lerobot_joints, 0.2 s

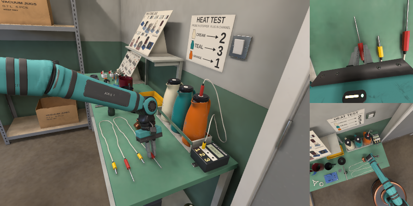R joints 14 17 100 -21 67 -75, 742 -249 15, -12 -32 -94, -94 34 0, 14. Camera 284 -610 552, 71 56 -43, 64 -77 5
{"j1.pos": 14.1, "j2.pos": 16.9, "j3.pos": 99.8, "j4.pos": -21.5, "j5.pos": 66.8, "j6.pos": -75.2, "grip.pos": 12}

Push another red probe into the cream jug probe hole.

{"j1.pos": 14.5, "j2.pos": 15.7, "j3.pos": 98.8, "j4.pos": -19.5, "j5.pos": 67.3, "j6.pos": -74.6, "grip.pos": 0}
